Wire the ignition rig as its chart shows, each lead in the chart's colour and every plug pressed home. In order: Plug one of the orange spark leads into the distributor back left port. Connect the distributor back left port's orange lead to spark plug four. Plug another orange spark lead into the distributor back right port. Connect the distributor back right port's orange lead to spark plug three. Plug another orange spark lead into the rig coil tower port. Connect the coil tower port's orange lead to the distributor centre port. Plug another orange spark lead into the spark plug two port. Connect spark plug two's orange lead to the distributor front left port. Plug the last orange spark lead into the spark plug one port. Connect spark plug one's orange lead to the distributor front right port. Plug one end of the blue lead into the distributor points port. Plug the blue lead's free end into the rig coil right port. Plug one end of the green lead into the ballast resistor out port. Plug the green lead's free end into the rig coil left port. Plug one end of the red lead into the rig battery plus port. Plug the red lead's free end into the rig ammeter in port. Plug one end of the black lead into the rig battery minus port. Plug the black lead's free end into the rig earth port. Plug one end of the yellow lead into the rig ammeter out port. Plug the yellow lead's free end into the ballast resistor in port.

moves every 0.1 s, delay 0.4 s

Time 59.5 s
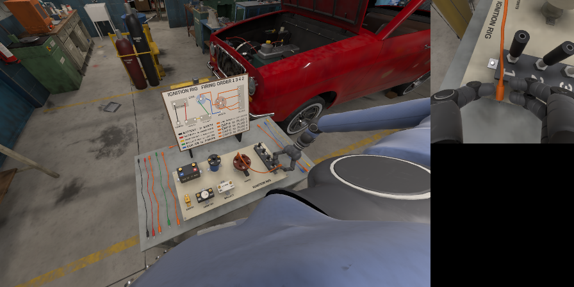C552 R608718373457587475447498585024t500476659i515520656m485523659e672557328

R506477503i500495495
Ri500495494
Ri500497496
hold
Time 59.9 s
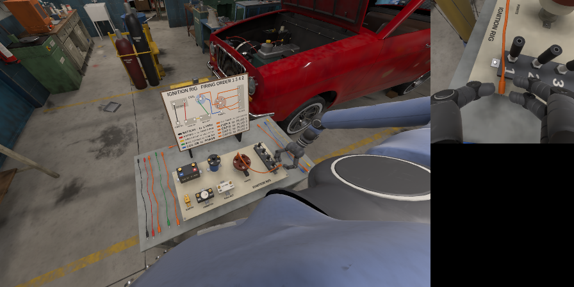C552 R611710374458587474447499585028t500476659i515529667m485523661e673554324

hold
hold
R500498498
hold
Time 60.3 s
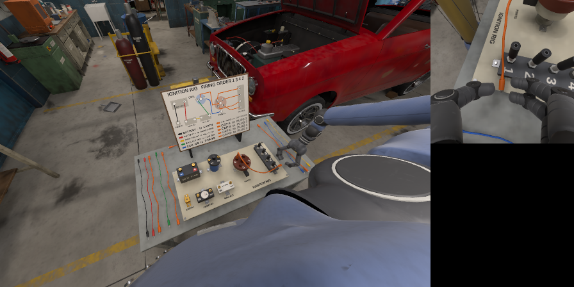C552 R612707375458587474446500584026t500475659i515524660m485523660e675553323

R499499498501501499500
R499504494507503498500
R498509490514505497500
R496514487517507497500
R494518487516507497500
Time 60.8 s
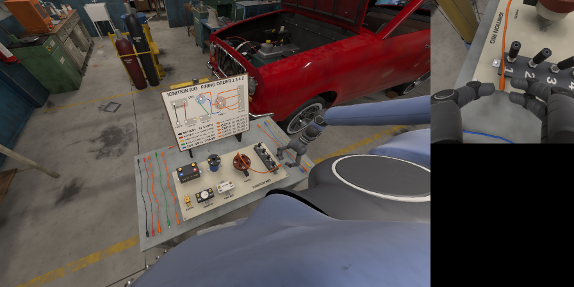C552 R612707375458587473446500584025t500475659i515524660m485523660e675553323

R493520492511505498500
R493520496506503499500
R494517499
R496512499i500500501
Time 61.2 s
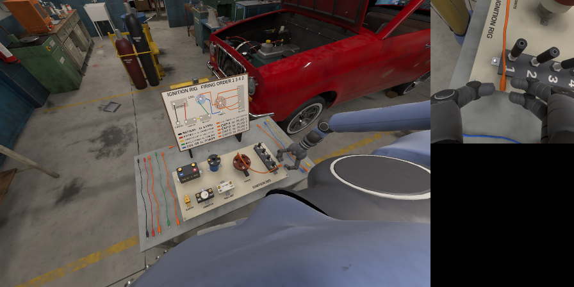C552 R611711372460591489451489587026t500475659i515524660m485523660e677548316

R498510497
Ri500502506
Rt500499501i500502507
Ri500502508
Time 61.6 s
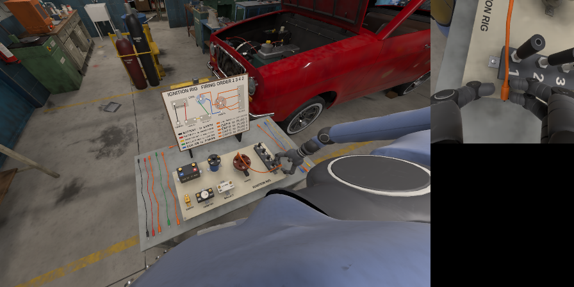C552 R609718372461592500455481587025t500475659i515522656m485523660e677549317

Rt500498501i500503509
Ri500503510
R500506496t500498502i500504511
R504494496i500506512
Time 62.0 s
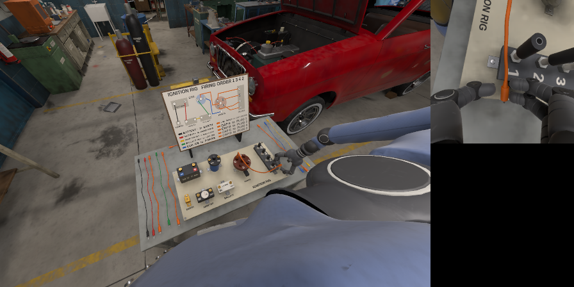C552 R609719372461592501456480588024t500477658i515522654m485523660e678550318

R507480496t500499501i500507512e506493486
R508470497t500501499
R508464498i500500499
R506475497i500496494
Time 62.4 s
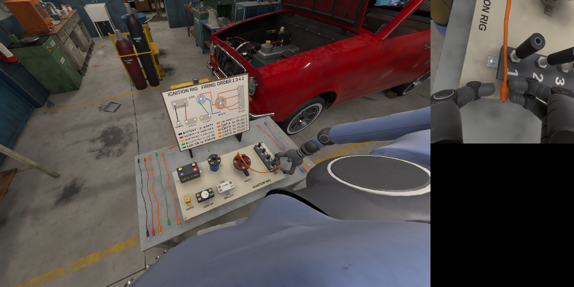C552 R609718372461592501456480588024t500475659i515521656m485523660e678549318

R501490498i500496494
Ri500498496
hold
R500499499
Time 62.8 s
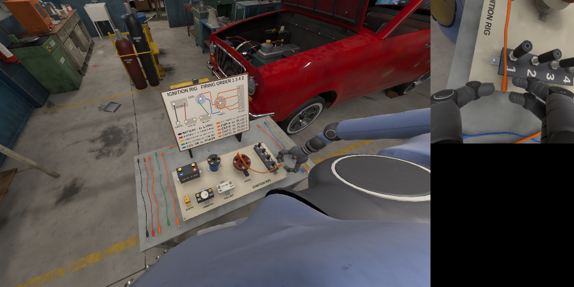C552 R612708371462592501456481587028t500475659i515527667m485523660e680544308

hold
hold
hold
R495505499504500493500
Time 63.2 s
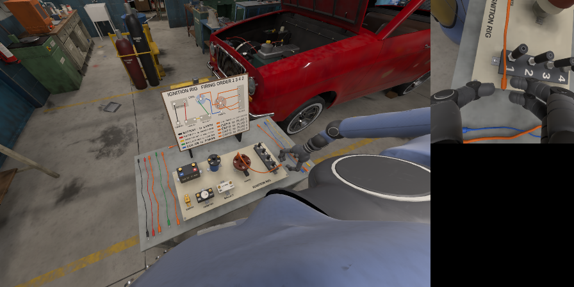C552 R612706371462592500455481587025t500475658i515523660m485523660e681543308

R490511499507500487500
R487515498509500484500
R489516497509500485500
R492518497507500489500
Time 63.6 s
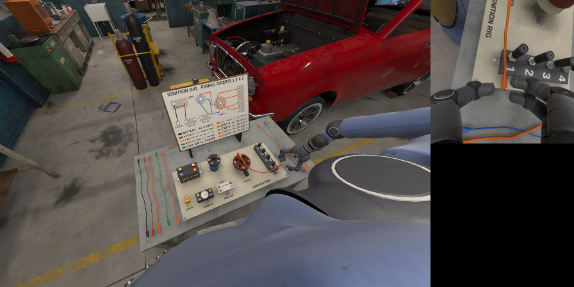C552 R612706371462592500455481587025t500475658i515523660m485523660e681543307

R495518498504500494500
R498515499502500497500
R500512498
R501510496
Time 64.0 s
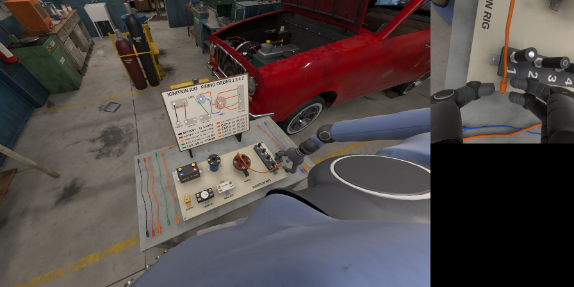C552 R609712371480597511452481585025t500475658i515523660m485523660e679546313

Ri500501506
hold
Ri500501508
Ri500501509
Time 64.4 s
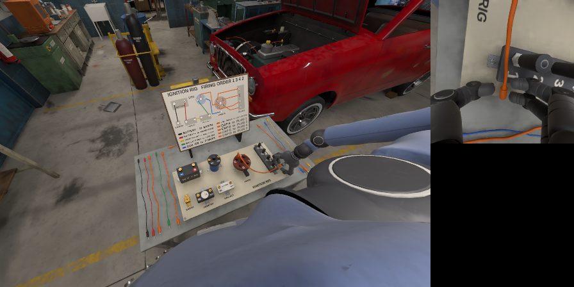C552 R608717372485598515451480585025t500475658i515522655m485523660e678549317

hold
Ri500502510
R501507496i500503511
R501504496i500503512
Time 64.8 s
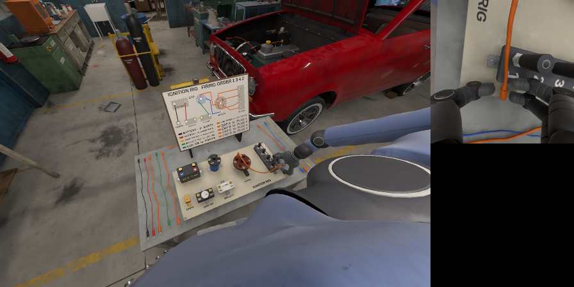C552 R608718372485598515451479585025t500476658i515523655m485523660e678549317

R501502496i500504512
R502504496
R502506495i500505509
R504507494i500505508
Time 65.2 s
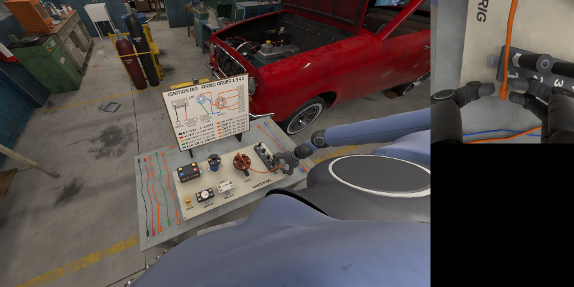C552 R608717372485598515451479585025t500476658i515522656m485523660e678549317

R505508493498499499500i500505507
R507509492496496500500
R509510492492493500500
R510511492488489501500i500499505
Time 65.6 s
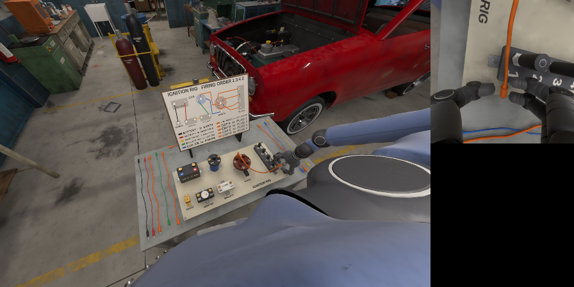C552 R608716372485598515451479584025t500476658i515523661m485523660e678548316

R510514492484485501500i500495504
R511517491479482500500i500492503
R509518490479483499500i500489503
R504516491486490498500i500490505
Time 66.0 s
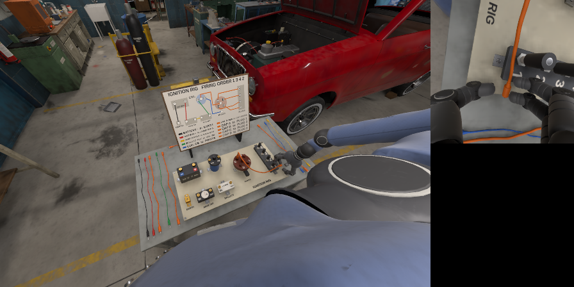C552 R610716370482598511447481582029t500476658i515530663m485523660e679547315

hold
Ri500502506
Ri500503505
hold
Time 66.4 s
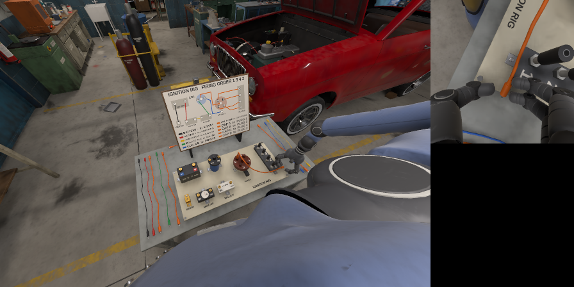C552 R614718368476596485430494571025t500475658i515522658m485523660e676553323

Ri500504504
Ri500505504
hold
R496504494i500506504
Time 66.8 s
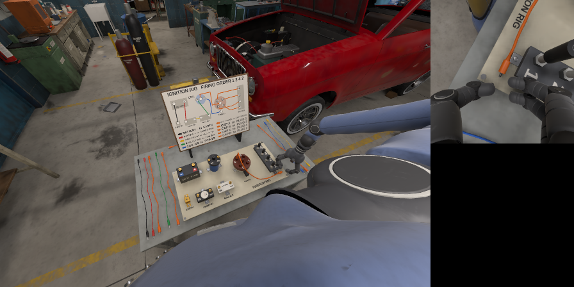C552 R614718368476595481429496570023t500476658i515519661m485523660e674554324

R496491498i500507504
R496477503
R498465505i500506502
R502466504i500501498
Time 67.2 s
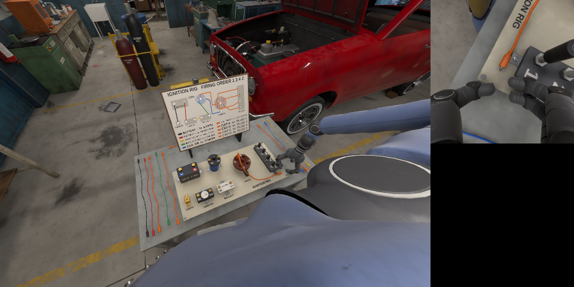C552 R615718368476595481429496570023t500476658i515519661m485523660e674554324

R502479501i500498496
hold
hold
hold
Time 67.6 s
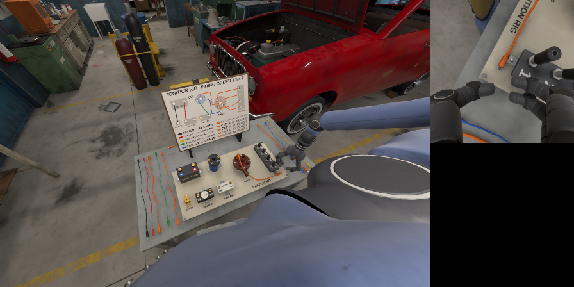C552 R614710368479596480428499569026t500476658i515526664m485523660e675551321

hold
hold
R498496495502504501500
R496495492504510502500e508494483
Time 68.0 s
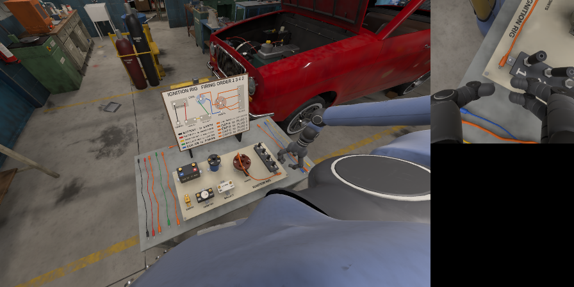C552 R615706369480596479428500569026t500475658i515524660m485523660e676550320

R495495487506517503500
R492495484508521504500
R491495479510526504500
R488495476512529504500
